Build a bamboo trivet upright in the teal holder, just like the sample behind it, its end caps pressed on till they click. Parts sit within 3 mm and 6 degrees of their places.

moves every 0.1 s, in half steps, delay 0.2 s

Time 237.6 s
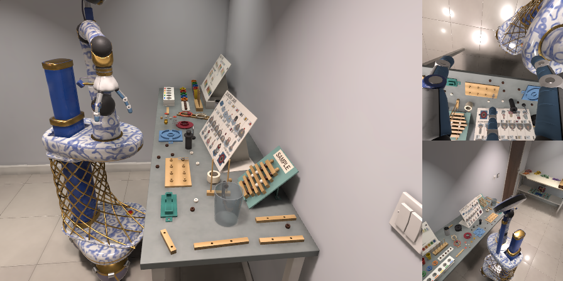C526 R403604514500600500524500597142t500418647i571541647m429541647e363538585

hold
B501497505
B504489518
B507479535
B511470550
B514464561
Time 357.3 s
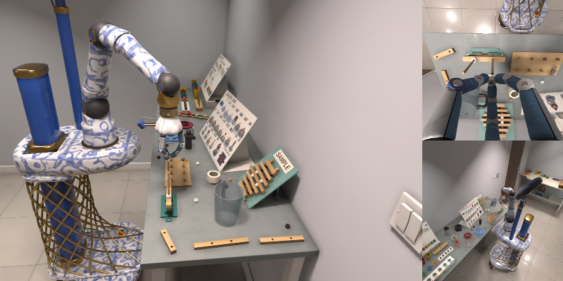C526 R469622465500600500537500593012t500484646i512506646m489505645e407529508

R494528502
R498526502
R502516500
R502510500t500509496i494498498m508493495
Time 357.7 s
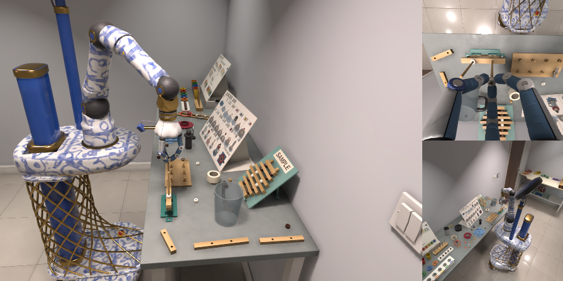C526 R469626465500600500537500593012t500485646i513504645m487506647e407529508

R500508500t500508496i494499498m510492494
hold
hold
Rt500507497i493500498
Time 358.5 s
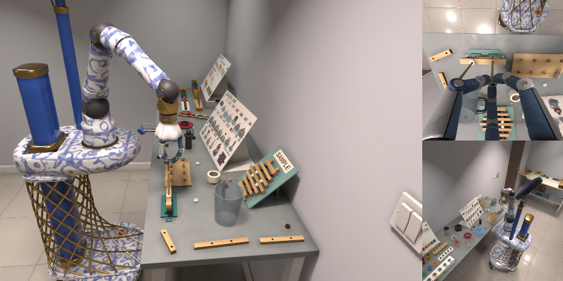C526 R469628465500600500537500593012t500487645i512504645m486507647e408530507

Rt500506497i493500497
hold
Ri493501497m511492493
R500504502
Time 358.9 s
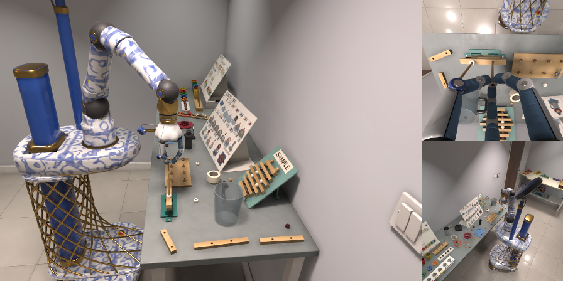C526 R469628465500600500537500593011t500487645i512504645m485507647e408530507

R500502502
R500492502
R500482500t500504498i493500498m512492493
R502472500
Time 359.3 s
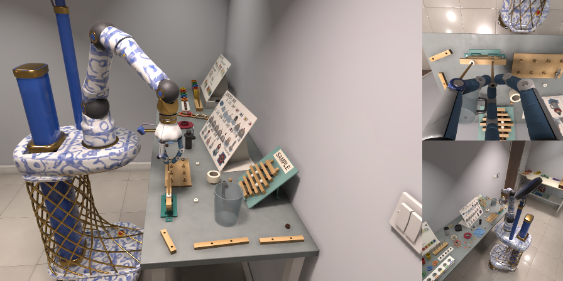C526 R469628465500600500537500593012t500488644i511506645m485507647e408530507

R506472498
R506482498m513493493
hold
hold
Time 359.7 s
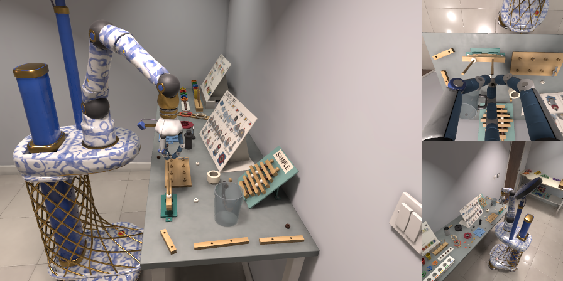C526 R470623465500600500537500593012t500487645i511507645m485506646e407529508

hold
Rt499505498m513494493
hold
hold
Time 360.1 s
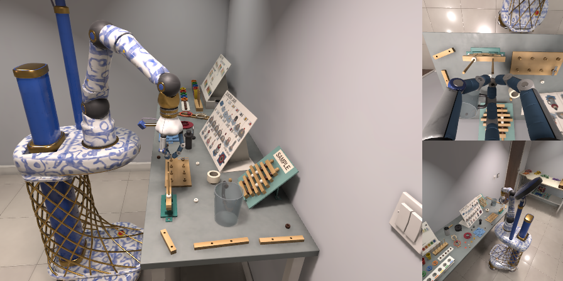C526 R470623465500600500537500593012t500487645i511508645m486507646e407529508

hold
hold
hold
R490514500t499505498m514495493
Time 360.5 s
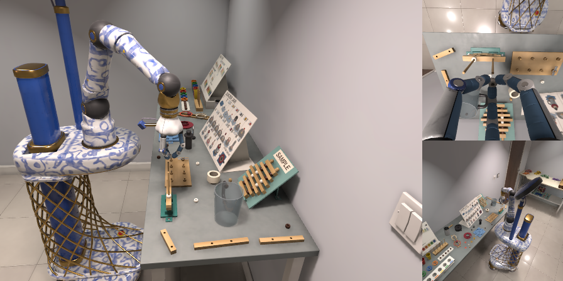C526 R470623465500600500537500593012t500487645i511508646m486507646e407529508

R484526498
R488524498
R498516500t499504498i493497497
R502510500t499504498i492497496
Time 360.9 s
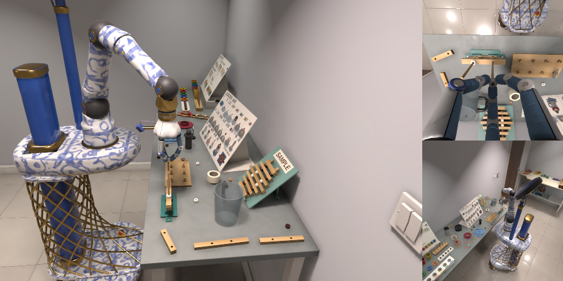C526 R468626464500600500537500593012t500487645i512508646m487508646e407529508

R502506500t499504498m513493493
R500504500t499504498
Rt499504498
hold
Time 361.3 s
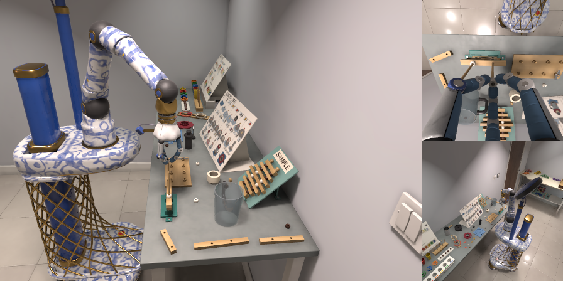C526 R468628464500600500537500593012t500486645i513507646m488508646e408530507

hold
R500504500
R500506500
hold
hold
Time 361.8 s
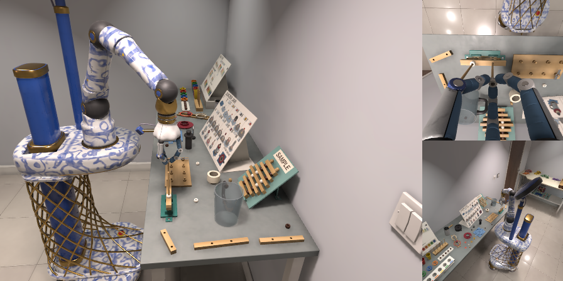C526 R468628464500600500537500593012t500486645i513507646m488508645e408530507

R500492500
R502480500
R508472500
R512474502
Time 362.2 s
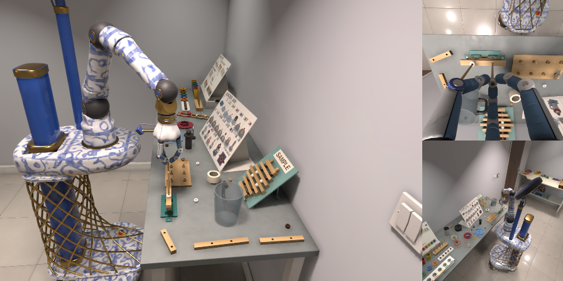C526 R468627464500600500537500593012t500486645i513507646m488508645e407530508

R510484502
hold
hold
Rt499504498i491499496
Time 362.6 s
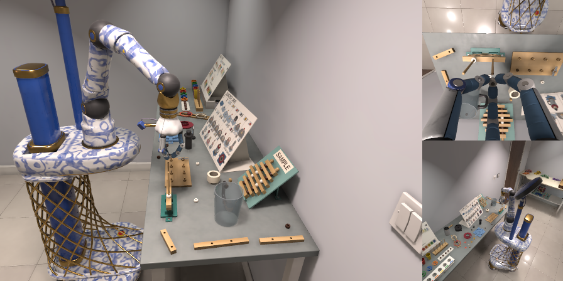C526 R470623465500600500537500593012t500486645i513507646m488508646e407529508

hold
hold
hold
hold
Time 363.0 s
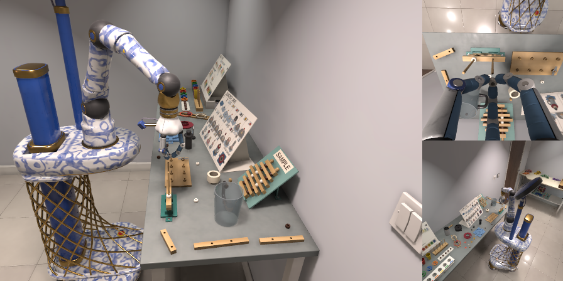C526 R470623465500600500537500593012t500486645i513507646m488507646e407529508

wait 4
R494514500
R490526498
R492526498
R500516498
R502510500
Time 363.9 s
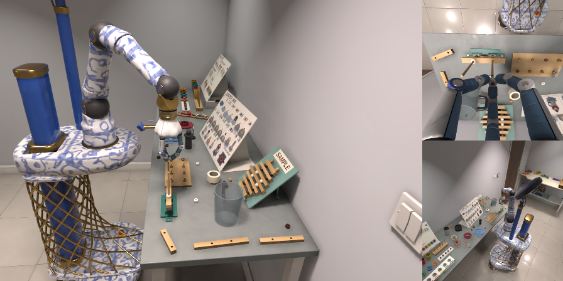C526 R469625465500600500537500593012t500486645i513507646m488507646e407529508

R500506500
hold
hold
hold
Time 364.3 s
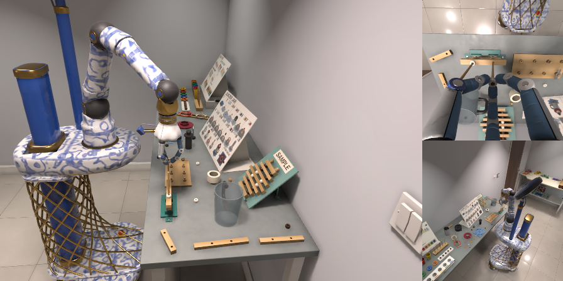C526 R468628464500600500537500593012t500486645i513507646m488507646e408530507

R500516500
R500534500
R502548500
R502554500t499504499i490499496m512494494
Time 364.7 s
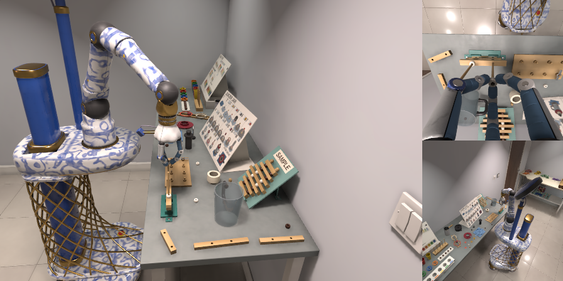C526 R468630464500600500537500593012t500486645i513507646m488507646e408530507

R500558500
R500558500
R500552500
R500540500t499503499i493499497m509495495
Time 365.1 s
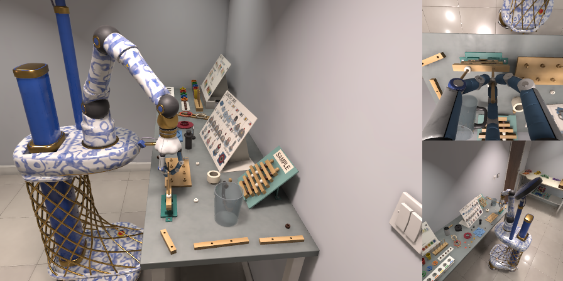C526 R468644464499600500537500593013t500486646i512508646m488507646e413534502

R498524500t500501499i497500499m503498498
Rt500499500i501500500m499500500
Rt500499500i501501500m499501500
Rt500498500i502501500m499501500
